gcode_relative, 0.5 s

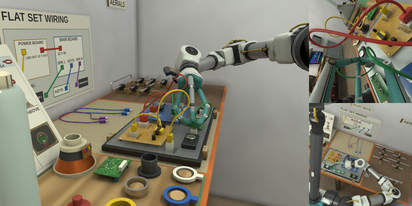R 427 51 808, -25 85 -46, 7 -46 -89, 7, tips 0 -8 200, 6 4 200, -15 0 204. Base. Camera 315 671 1042, 32 -90 -29, -94 -34 1

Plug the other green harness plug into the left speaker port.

G91 G1 X0.2 Y-1.1 Z-0.5 A3.0 B1.4 C-0.1 S0.0
